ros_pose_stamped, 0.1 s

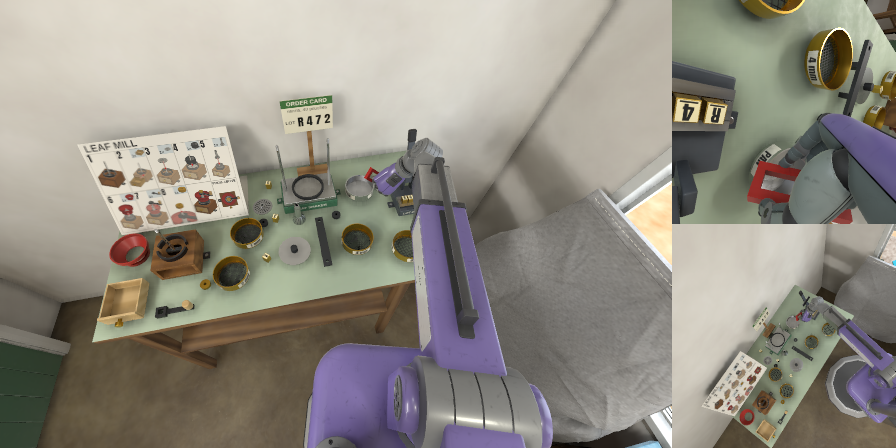R 706 66 87, 71 23 -66, -66 55 -52, 18, tips 16 18 122, 15 69 123, 7 32 70, -8 28 65, -17 31 57. Base. Camera 27 176 842, 55 4 -83, 7 -100 0
pose: {position: {x: 0.7060, y: 0.0660, z: 0.0865}, orientation: {x: -0.465, y: 0.785, z: -0.092, w: 0.399}}
gripper: {position: 0.0177}
thumb: {thumb_x: 0.0160, thumb_y: 0.0179, thumb_z: 0.1219}
index: {index_x: 0.0148, index_y: 0.0689, index_z: 0.1228}
middle: {middle_x: 0.0072, middle_y: 0.0323, middle_z: 0.0702}
ring: {ring_x: -0.0081, ring_y: 0.0284, ring_z: 0.0648}
little: {little_x: -0.0170, little_y: 0.0311, little_z: 0.0566}
base: {forward: 0.0000, left: 0.0000, turn_left: 0.000}

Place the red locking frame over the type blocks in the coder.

pose: {position: {x: 0.6945, y: 0.0559, z: 0.0863}, orientation: {x: -0.348, y: 0.866, z: -0.063, w: 0.355}}
gripper: {position: 0.0027}
thumb: {thumb_x: 0.0168, thumb_y: 0.0351, thumb_z: 0.1179}
index: {index_x: 0.0174, index_y: 0.0513, index_z: 0.1189}
middle: {middle_x: 0.0071, middle_y: 0.0321, middle_z: 0.0706}
ring: {ring_x: -0.0083, ring_y: 0.0284, ring_z: 0.0638}
little: {little_x: -0.0166, little_y: 0.0311, little_z: 0.0573}
base: {forward: -0.0001, left: 0.0000, turn_left: 0.000}
